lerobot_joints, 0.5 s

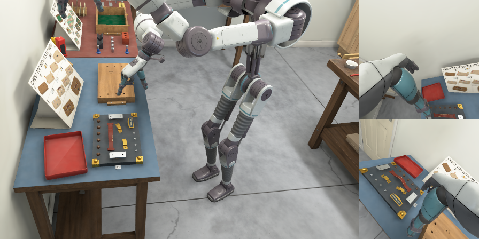R joints 74 45 -81 118 34 -79 76, 631 -95 977, -1 1 -100, 100 -2 -1, 85, tips 21 -14 152, 22 129 153, 9 54 93. L joints 93 -3 -32 66 22 -107 32, 849 -71 1415, 0 0 -100, -100 0 0, 119, tips 21 14 152, 30 -130 154, 6 -130 154. Torso joints 555. Base. Camera 1181 1109 1906, -45 -63 -64, -86 51 10
{"right_j1.pos": 73.8, "right_j2.pos": 45.0, "right_j3.pos": -80.8, "right_j4.pos": 117.9, "right_j5.pos": 34.3, "right_j6.pos": -79.3, "right_j7.pos": 76.1, "right_grip.pos": 71, "right_thumb_x.pos": 21.4, "right_thumb_y.pos": -13.8, "right_thumb_z.pos": 151.8, "right_index_x.pos": 21.9, "right_index_y.pos": 129.3, "right_index_z.pos": 152.5, "right_middle_x.pos": 8.9, "right_middle_y.pos": 53.9, "right_middle_z.pos": 93.3, "left_j1.pos": 92.7, "left_j2.pos": -2.8, "left_j3.pos": -32.5, "left_j4.pos": 66.2, "left_j5.pos": 22.0, "left_j6.pos": -106.8, "left_j7.pos": 32.2, "left_grip.pos": 100, "left_thumb_x.pos": 21.4, "left_thumb_y.pos": 13.5, "left_thumb_z.pos": 151.9, "left_index_x.pos": 29.9, "left_index_y.pos": -129.6, "left_index_z.pos": 153.6, "left_middle_x.pos": 5.8, "left_middle_y.pos": -130.1, "left_middle_z.pos": 154.5, "t1.pos": 555.1, "forward.pos": 0.0, "left.pos": 0.0, "turn_left.pos": 0.0}

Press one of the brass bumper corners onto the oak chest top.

{"right_j1.pos": 75.9, "right_j2.pos": 44.1, "right_j3.pos": -85.2, "right_j4.pos": 118.1, "right_j5.pos": 33.1, "right_j6.pos": -77.9, "right_j7.pos": 78.1, "right_grip.pos": 72, "right_thumb_x.pos": 21.2, "right_thumb_y.pos": -13.5, "right_thumb_z.pos": 151.9, "right_index_x.pos": 22.5, "right_index_y.pos": 129.6, "right_index_z.pos": 152.6, "right_middle_x.pos": 8.9, "right_middle_y.pos": 53.9, "right_middle_z.pos": 93.2, "left_j1.pos": 92.8, "left_j2.pos": -2.8, "left_j3.pos": -32.5, "left_j4.pos": 66.3, "left_j5.pos": 22.0, "left_j6.pos": -106.8, "left_j7.pos": 32.2, "left_grip.pos": 100, "left_thumb_x.pos": 21.4, "left_thumb_y.pos": 13.5, "left_thumb_z.pos": 151.9, "left_index_x.pos": 29.9, "left_index_y.pos": -129.6, "left_index_z.pos": 153.6, "left_middle_x.pos": 5.8, "left_middle_y.pos": -130.1, "left_middle_z.pos": 154.5, "t1.pos": 554.5, "forward.pos": 0.0, "left.pos": 0.2, "turn_left.pos": 0.0}
